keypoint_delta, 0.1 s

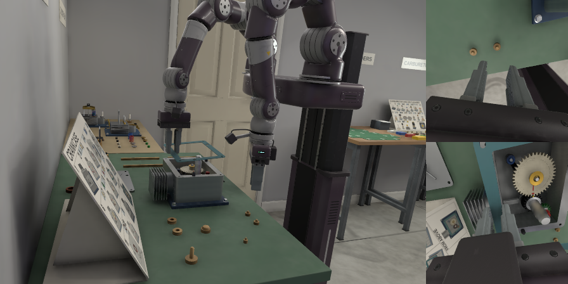R -108 274 1026, 0 100 1, 94 -1 35, 17. L 152 325 906, 0 100 0, 5 0 100, 32. Base. Camera 426, 2 23 97, 100 -8 0

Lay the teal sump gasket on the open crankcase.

R501500500514500505483500493 B500500500
